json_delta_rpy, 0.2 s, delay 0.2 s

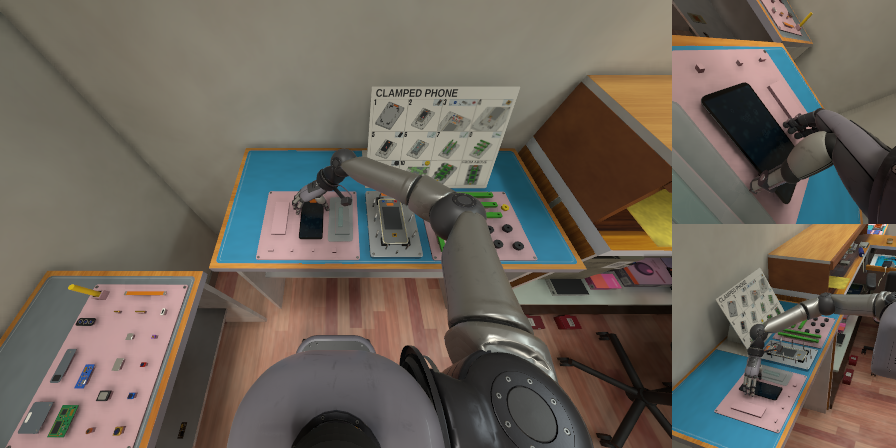R 522 75 20, 0 0 -100, -11 99 0, 81, tips 13 -7 104, 17 86 105, 3 86 106, -10 86 102. Base. Head 0 59. Camera 119 -1 604, 51 0 -86, 0 -100 0

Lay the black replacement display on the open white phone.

{"arm": {"grip": 0.97, "thumb": {"thumb_x": 0.0, "thumb_y": 2.9, "thumb_z": 0.5}, "index": {"index_x": 0.0, "index_y": -2.4, "index_z": 0.5}, "middle": {"middle_x": 0.0, "middle_y": -1.9, "middle_z": 0.0}, "ring": {"ring_x": 0.0, "ring_y": -2.0, "ring_z": 0.0}}}
